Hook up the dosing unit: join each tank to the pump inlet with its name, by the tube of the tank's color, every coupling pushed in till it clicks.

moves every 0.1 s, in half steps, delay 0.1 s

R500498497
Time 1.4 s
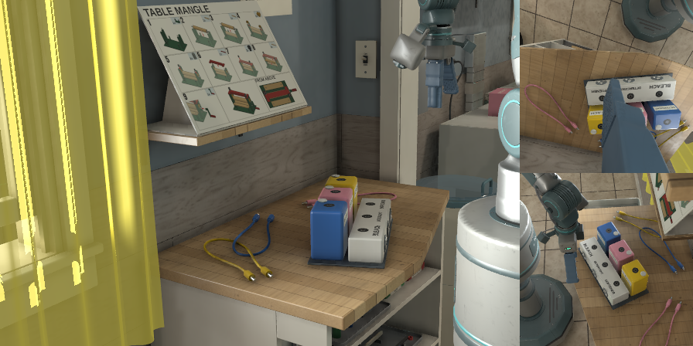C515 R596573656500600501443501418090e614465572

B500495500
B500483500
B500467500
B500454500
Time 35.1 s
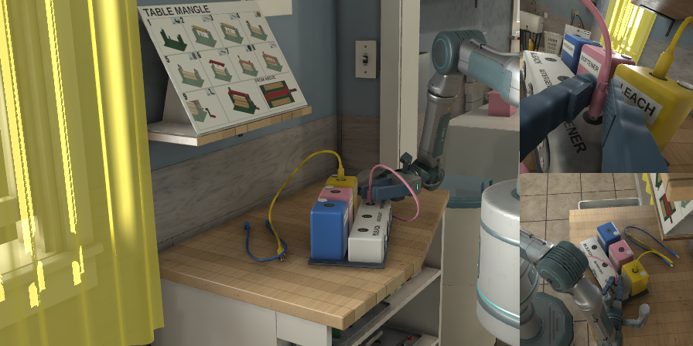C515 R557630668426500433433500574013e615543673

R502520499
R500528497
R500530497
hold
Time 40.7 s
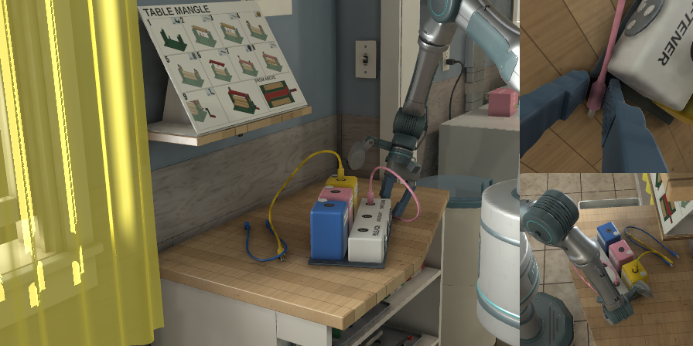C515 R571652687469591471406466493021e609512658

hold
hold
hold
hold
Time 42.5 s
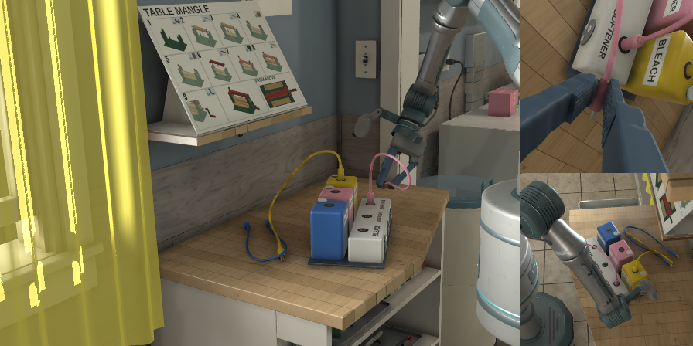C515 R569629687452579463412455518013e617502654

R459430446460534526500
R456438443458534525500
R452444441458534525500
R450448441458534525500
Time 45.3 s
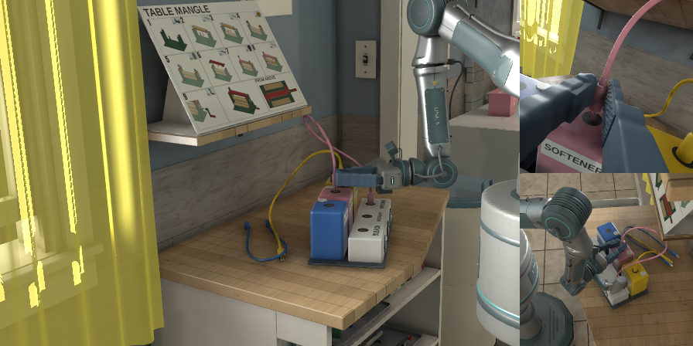C515 R534614651400501497497500600013e597518657

R500512497
R500508497
hold
hold
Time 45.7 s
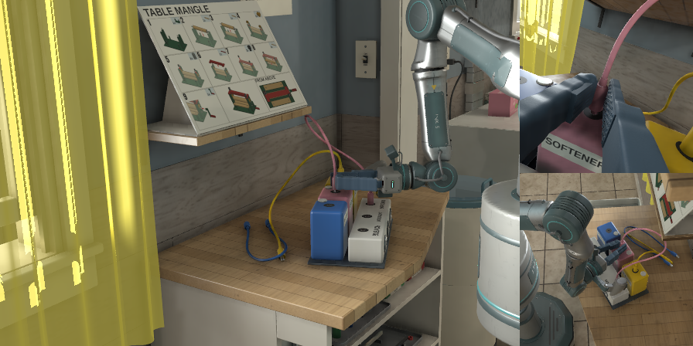C515 R534615651400500497497500600013e596521658

R499498498500500500510
R496496498500500500505
R493494498
R492492496
R496494495
hold
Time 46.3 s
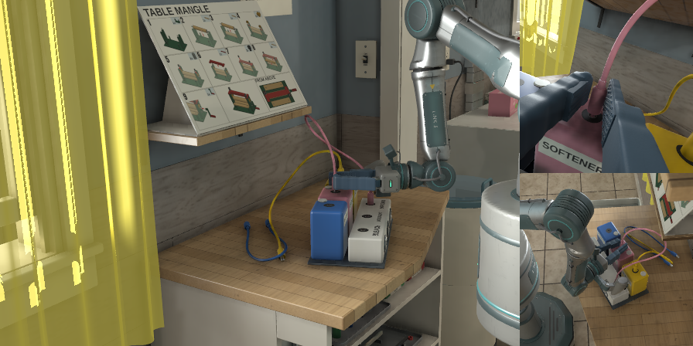C515 R533615652400500497497500600018e596520657

R502498496500500500482
hold
hold
R500498497
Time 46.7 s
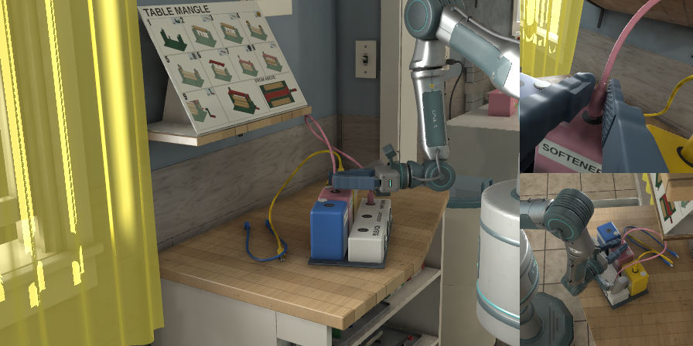C515 R533615651400500497497500600014e596520657

hold
R500506497
R500516497
R500524497
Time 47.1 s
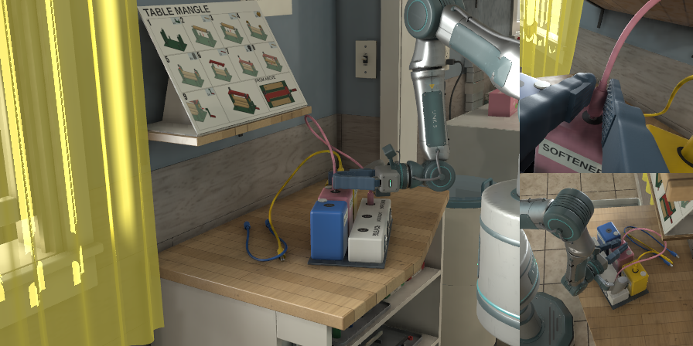C515 R533615651400500497497500600014e595520657

R500530497
hold
R500518497
R500510497
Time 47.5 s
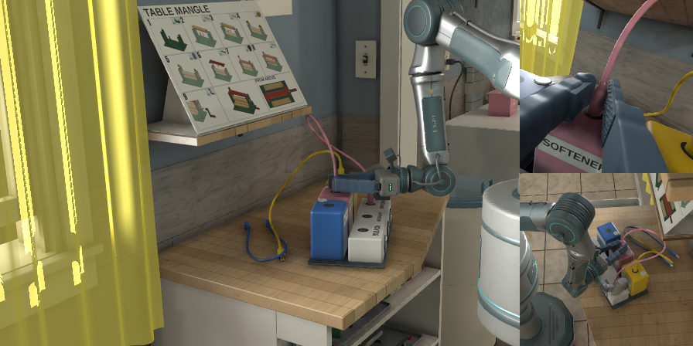C515 R533616651400498497497501600014e595523658

R500502497
R500498497
R500496497
R500494497502500499500
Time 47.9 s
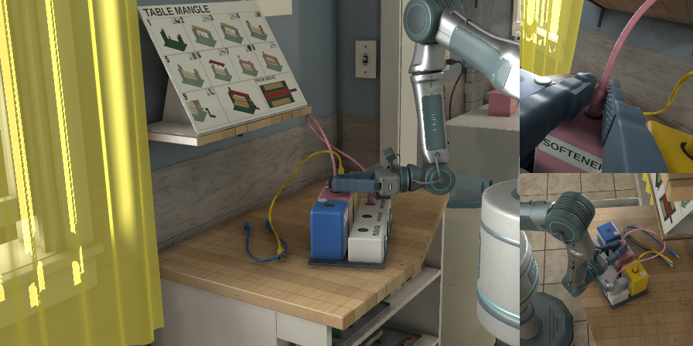C515 R533617651400500497497501600014e595522658

hold
hold
R502496496500500500510
R506496498500500500508
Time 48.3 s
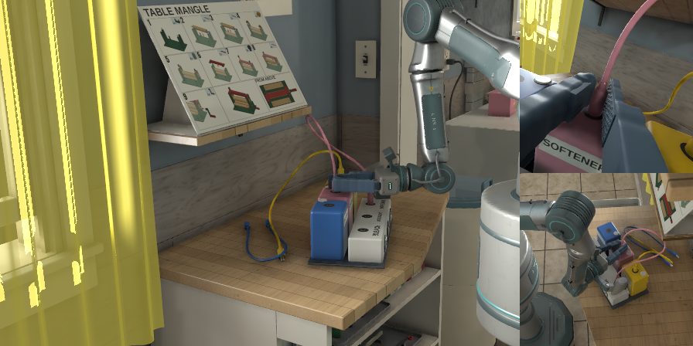C515 R533617651400500497497500600014e595522658

R523494499
R544490499503498500500
R551488496513488497500
R545488488525476495500
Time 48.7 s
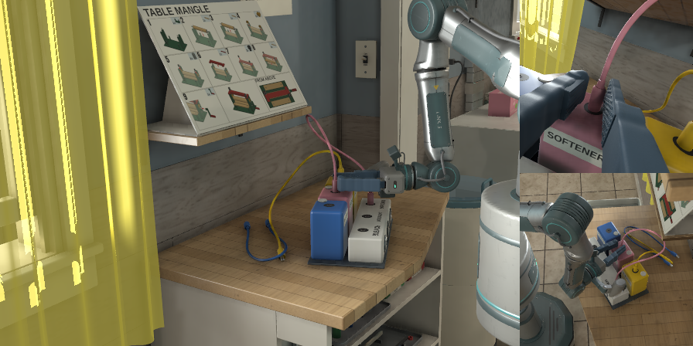C515 R537615652400500496496500600022e600521660

R533488480535468494500
R525490471539462493500
R514488464542460493500
R509488464540460495500
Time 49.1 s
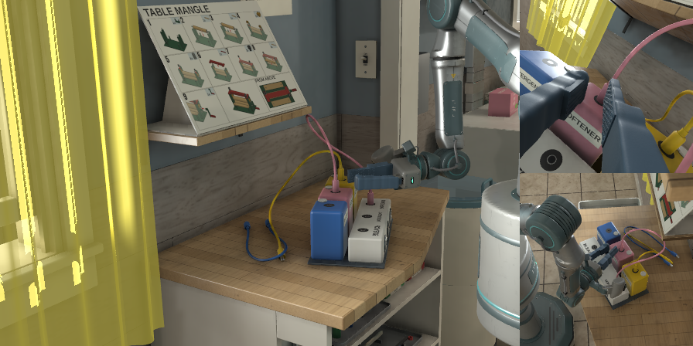C515 R545614648403507476475478594022e609514660

R502488462540458495500
R500488463540458495500
R495488463541458496500
R492488462540460498500
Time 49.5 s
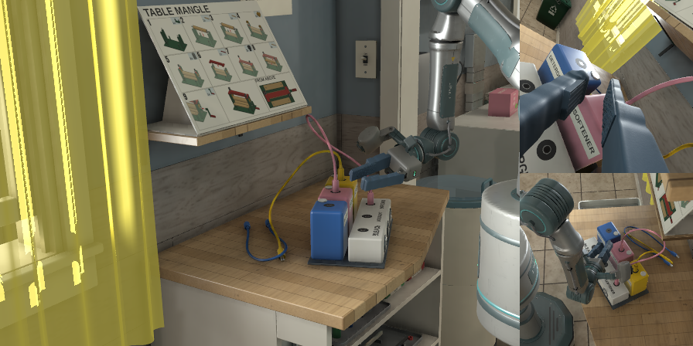C515 R546611641415522453448454572022e609504653

R489488465540460498500
R487488466540458498500
R483490467540458498500
R480492467540458498500
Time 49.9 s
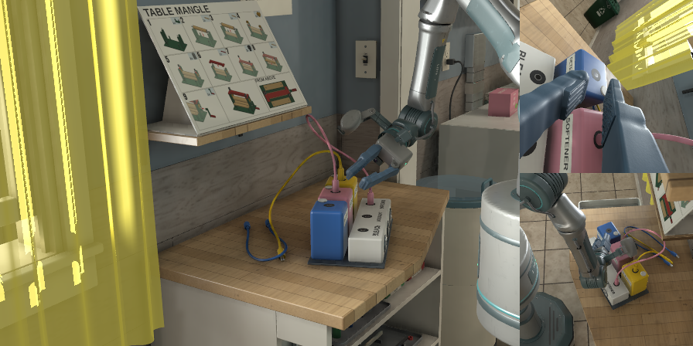C515 R544610634432539438431438537022e604495643

R480492470538458499500
R478494471540458500500
R476496475540458500500
R472498476540458500500
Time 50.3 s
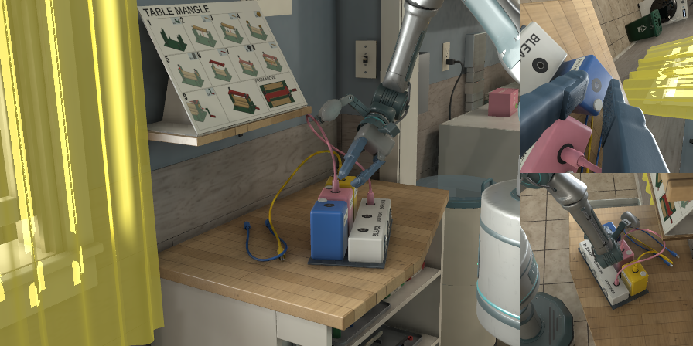C515 R539608629452559435425434495022e598488632

R470500481538458502500
R469502482538458502500
R467504486538458502500
R465506490538458502500
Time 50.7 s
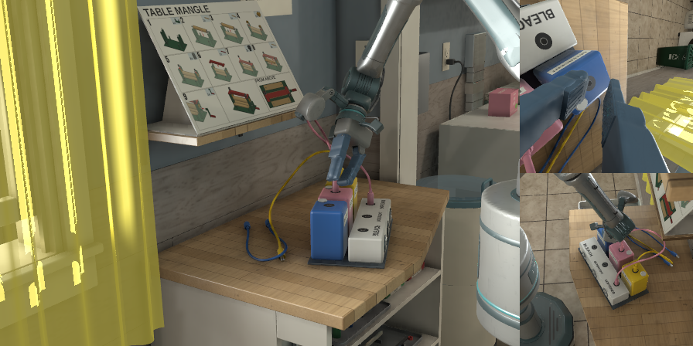C515 R532609625471576442433441455022e593484621

R464512494535458501500
R461514497535456501500
R459518501537456503500
R459522504535456504500
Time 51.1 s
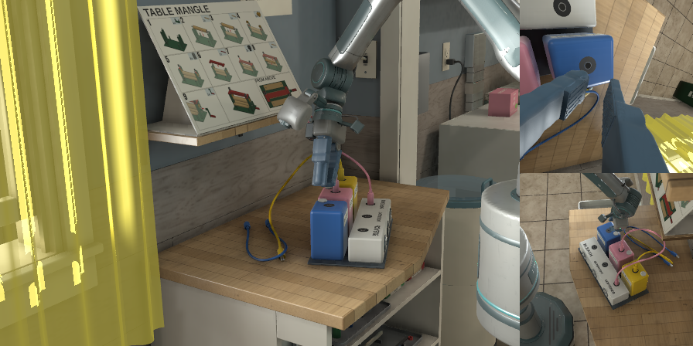C515 R524611624487590458454457422022e587484613

R458524507534454503500
R457526511535454501500
R455528512537456503500
R455528512535456504500
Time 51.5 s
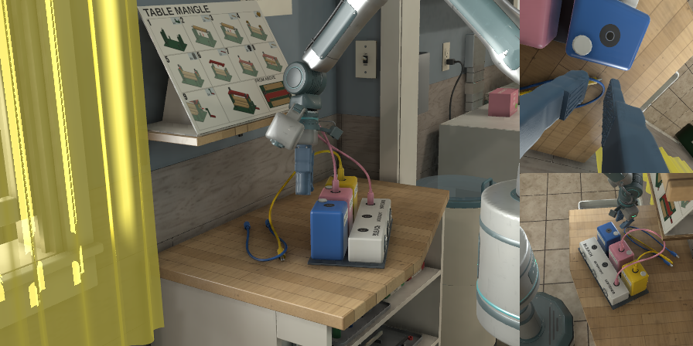C515 R514617625496598480485479403022e578487607

R456530513534454503500
R455532515533452501500
R456536516533452501500
R456536516533454501500
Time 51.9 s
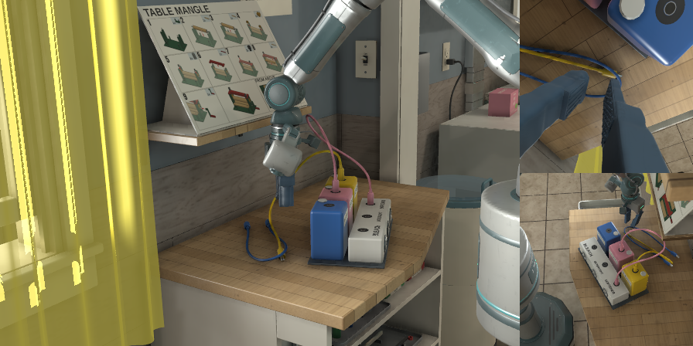C515 R504624628497600503519504402022e570492601

R462538517533454501500
R463540515531454503500
R469538513525456502500
R476536512521462500500
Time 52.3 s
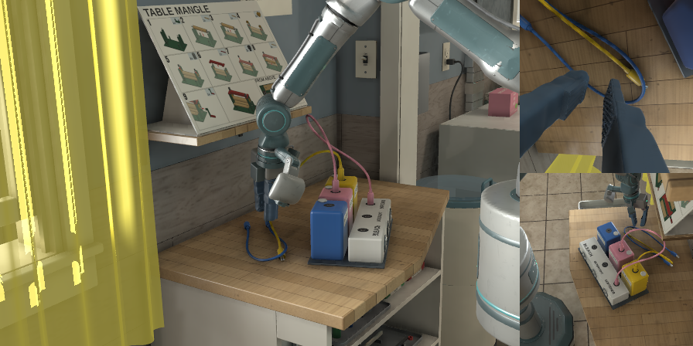C515 R495632631492597524550525417022e562499597

R487536509516474500500
R495534504508484501500
R500518503
R503504500501498502500
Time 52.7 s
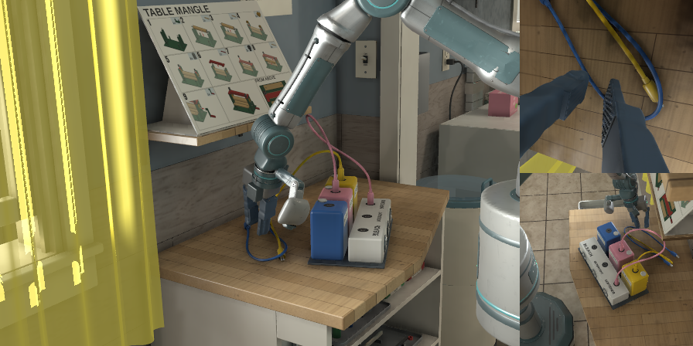C515 R491640632486593533567533433022e558505596

hold
hold
hold
hold
R504498505
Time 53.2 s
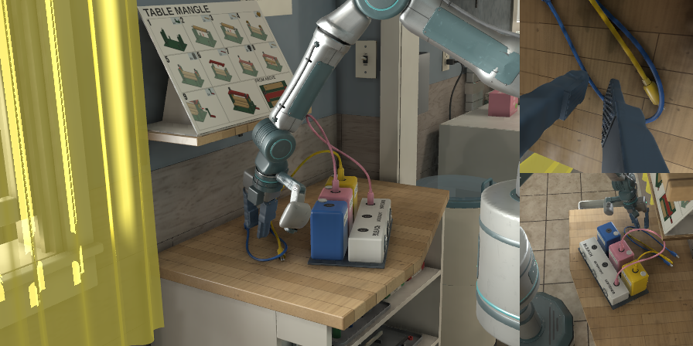C515 R491641632485593533567534434022e557505596

hold
R505496503
hold
hold
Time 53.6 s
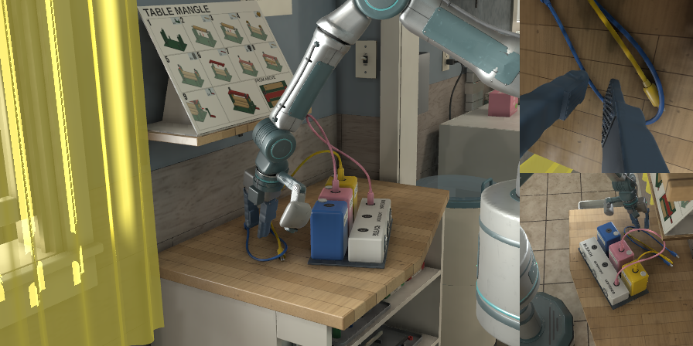C515 R491641633485593533567534434022e557505596

R503498500
R503508500
R503528500
R503542500
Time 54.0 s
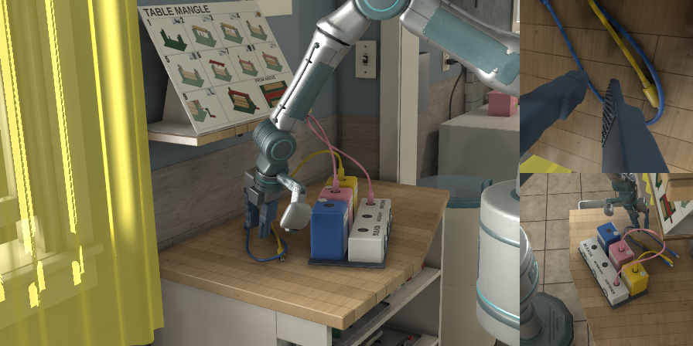C515 R491643633486593533567534434022e557506596

R503544500
R503534497
R503522495
R502512487
